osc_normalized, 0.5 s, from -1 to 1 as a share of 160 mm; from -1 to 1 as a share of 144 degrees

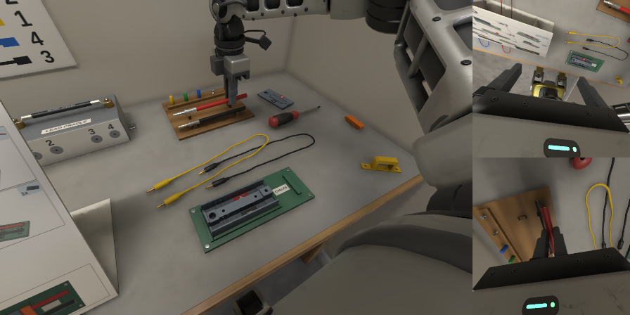R 544 -277 80, 1 0 -100, -100 5 -1, 11. L 335 70 394, 0 0 -100, 0 -100 0, 110. Base. Head -30 47. Camera 109 -40 374, 59 -34 -73, -50 -86 0

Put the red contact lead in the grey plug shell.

[-0.830, 0.114, -0.018, 0.000, -0.001, -0.003, 0.99, 0.000, 0.000, 0.000, 0.000, 0.000, 0.000, -1.00, 0.000, 0.000, 0.000, 0.000, 0.000]
